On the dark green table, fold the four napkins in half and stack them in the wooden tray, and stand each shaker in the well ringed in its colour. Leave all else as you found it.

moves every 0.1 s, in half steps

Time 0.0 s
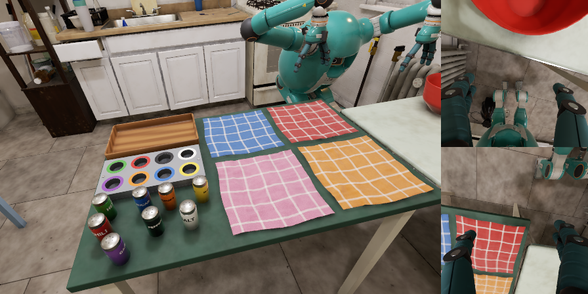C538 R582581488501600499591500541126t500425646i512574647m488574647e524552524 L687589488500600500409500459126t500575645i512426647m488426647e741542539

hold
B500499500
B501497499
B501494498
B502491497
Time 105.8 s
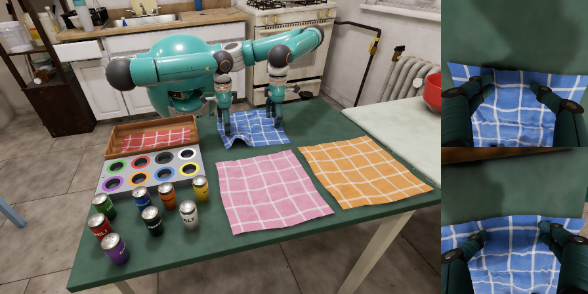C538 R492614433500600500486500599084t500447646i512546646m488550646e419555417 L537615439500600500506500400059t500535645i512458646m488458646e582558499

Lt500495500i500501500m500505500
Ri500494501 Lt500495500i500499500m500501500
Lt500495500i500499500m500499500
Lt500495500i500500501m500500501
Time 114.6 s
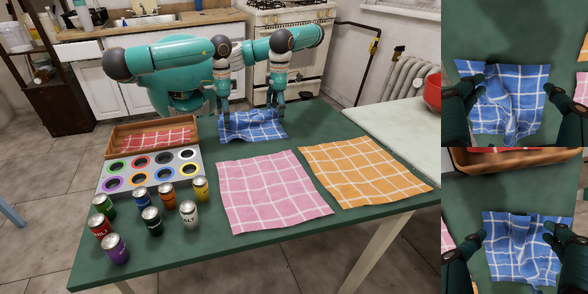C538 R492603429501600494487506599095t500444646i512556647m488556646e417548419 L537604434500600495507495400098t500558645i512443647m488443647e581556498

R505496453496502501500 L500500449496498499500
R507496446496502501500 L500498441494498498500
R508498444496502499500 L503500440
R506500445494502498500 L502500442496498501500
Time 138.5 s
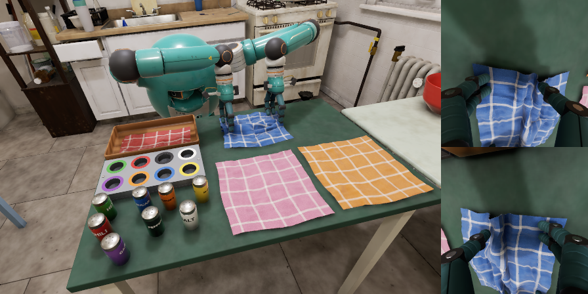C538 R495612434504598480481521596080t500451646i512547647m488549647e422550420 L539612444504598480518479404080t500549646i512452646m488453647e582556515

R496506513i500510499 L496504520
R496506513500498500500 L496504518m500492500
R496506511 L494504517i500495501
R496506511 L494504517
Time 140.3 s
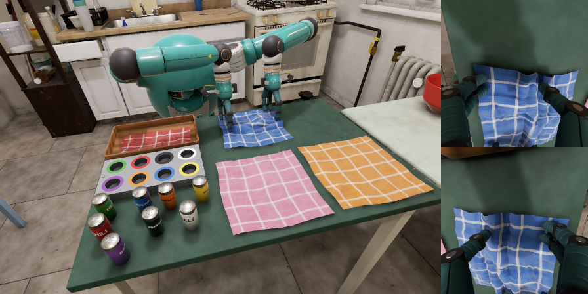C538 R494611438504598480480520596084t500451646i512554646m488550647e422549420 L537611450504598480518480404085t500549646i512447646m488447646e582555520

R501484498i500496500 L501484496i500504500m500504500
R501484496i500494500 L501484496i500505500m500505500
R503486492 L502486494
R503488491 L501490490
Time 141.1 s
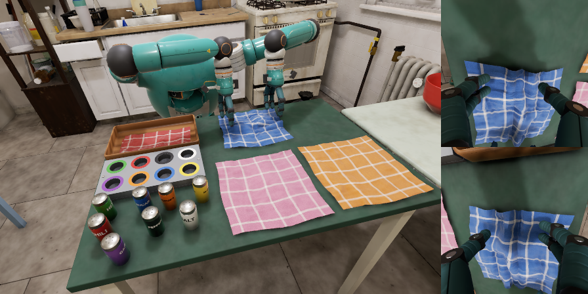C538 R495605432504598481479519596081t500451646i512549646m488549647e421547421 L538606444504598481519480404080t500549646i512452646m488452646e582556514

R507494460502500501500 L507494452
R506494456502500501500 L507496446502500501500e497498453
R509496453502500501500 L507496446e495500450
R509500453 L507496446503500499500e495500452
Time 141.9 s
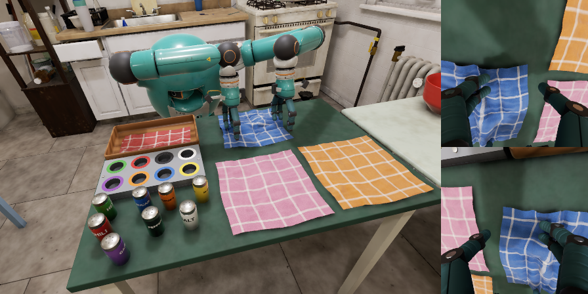C538 R498605411503599484480516597081t500451646i512549646m488549647e422551419 L541606419504599484520484403080t500549646i512452646m488452646e580557491

R509510448501502498500 L506508445500498500500
R506510458e508506501 L504510457
R504510470500500500500 L504512468500500500500
R504510482500500500500 L504510480
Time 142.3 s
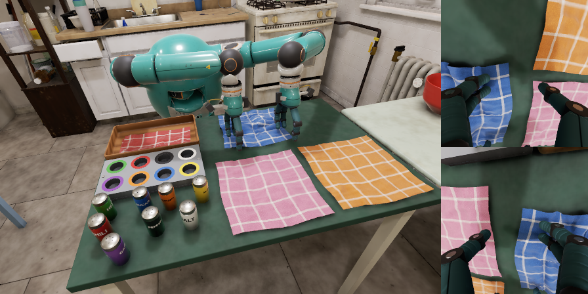C538 R500607401503599485481516597081t500451646i512549646m488549647e424554419 L542608409504599485520484403080t500549646i512452646m488452646e577559483

R503512491 L502512488
R503514492 L501514492
R500514494 L500514494
R499516496 L501514496
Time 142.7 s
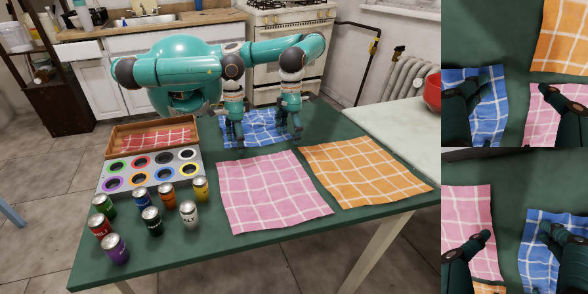C538 R500610399503599485481516597081t500451646i512549646m488549647e424556419 L543611407503599485520484403080t500549646i512452646m488452646e577560482

R501514498 L501514498
R500512500 L500514500
R500510500 L500510500
Rm500499500
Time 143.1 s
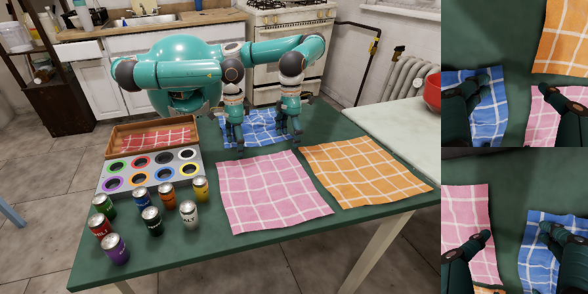C538 R500612399503599485481516597081t500451646i512549646m488548647e424557419 L543613407504599484520484403080t500549646i512452646m488452646e577561481

R501506496 L501504498
R502506494 L502504494
R503506492m500499500 L503504492i500500501
R501506490 L503504491m500501501
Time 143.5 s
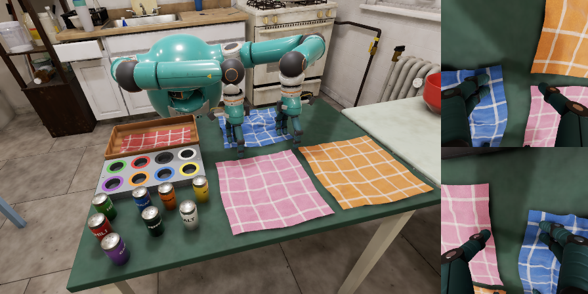C538 R500612399503599485481515597081t500451646i512548646m488550646e425557419 L543613406503599485520485403081t500549646i512451646m488451646e577561481

R502506486 L504504487
R503506484m500496500 L505504485
R504506482i500498501m500494501 L507504485i500506501m500502500
R504506482 L508504484i500508501e496498492
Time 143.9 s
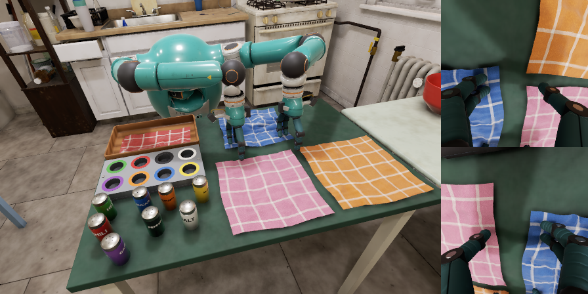C538 R501612397503599486481515597083t500451646i512552646m488550646e426558419 L543613404503599485520485403083t500549646i512447646m488451647e576561479

R504506482i500495501m500494501 L506506483i500508501e496498492
R504506482i500492501m500498500 L506506483i500509500e497500495
R504506482i500490501m500501500 L505504485i500510500m500499500e496500492
R504506482i500489501 L505504485i500511500
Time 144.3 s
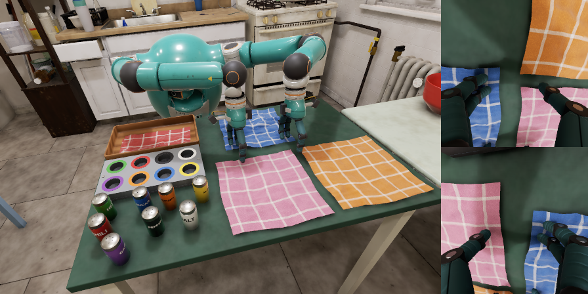C538 R501612394503599486481514597082t500451646i512554646m488547647e427558420 L544613401504599485520485403081t500549646i512451646m488451647e575561477

R503506484i500488500 L504504487m500501500
R502506486 L503504491i500499500
R501502490i500498500m500499500 L504502493t500498500m500506500
R502498494t500507500i500498500m500491500 L504496495500498500500
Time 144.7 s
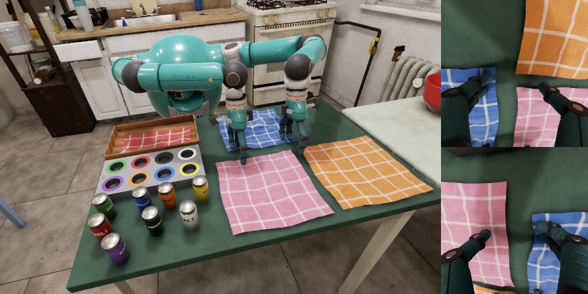C538 R502612392503599486481515597080t500451646i512544647m488552646e428559420 L545613399503599485520485403080t500549646i512456647m488448646e574561476

R501490496t500501500i500502500m500497500 L501490498t500499500i500501500m500501501
R499484502500500500500t500504500i500495500m500497500 L499484502500500500500t500496500i500506500m500503501
R499482504502500501500t500499500i500502500 L499482504t500499500i500499500
R499484504t500499500 L499484504502500501500t500497500i500502500m500505500
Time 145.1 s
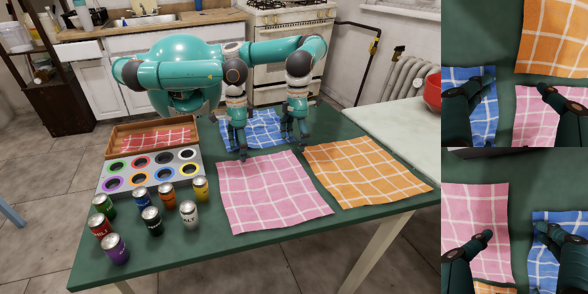C538 R502609392503599486481514597073t500454646i512543647m488547646e428558421 L545610399503599486521485403074t500546646i512458647m488453647e574560476

R499488510502500501500 L499488510504502501500t500501500i500496500m500501500
R496494520504502501500 L496494520506502502500
R493496534506502502500 L493496534506502500500
R491496547508500503500e482490496 L490496549506502500500
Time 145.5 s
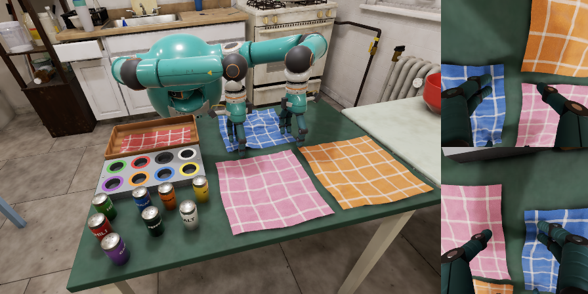C538 R501608396502599488481512598076t500453646i512546647m488546646e427556420 L544608404502599489520489403075t500547646i512455647m488454647e575559478

R489498559508500501500e479488493 L488496561508502503500
R487498565506502500500e482490492 L488498570508502503500
R486498567506502502500e483492494 L488498568508502503500
R488500563508500503500e491494497 L489500564508502501500
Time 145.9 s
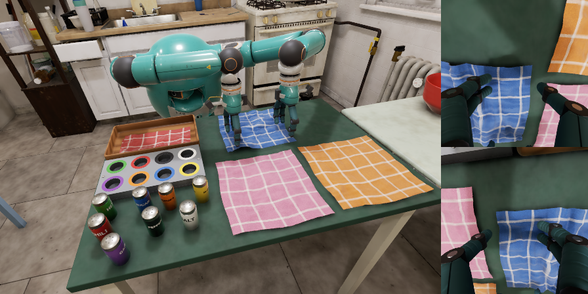C538 R498607410501600493482507598076t500453646i512546647m488546646e423554419 L541607419501600494518494402076t500547646i512454647m488454647e578558487

R490500556508500501500 L491502558508502501500
R493500546 L493502548508500503500
R494504538504500501500 L494502538506500502500
R495506534506500502500 L496506532
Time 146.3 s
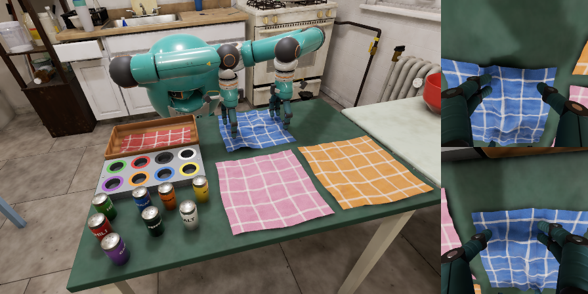C538 R496607421501600497482503598076t500453646i512546647m488546646e421554418 L540608430500600499518499402076t500547646i512454647m488454647e580557493

R496506530 L495508528504500501500
R498508525 L496506524
R498508520502500501500 L498506518502500501500
R497506516 L498506514502500501500
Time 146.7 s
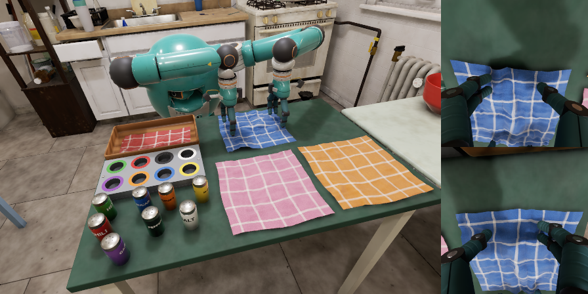C538 R496609427500600499482501598076t500453646i512546647m488546646e421554418 L539609435500600501518501402076t500547646i512454647m488454647e581557497

R498504512502500501500 L499506510
hold
R500502500
L500500500
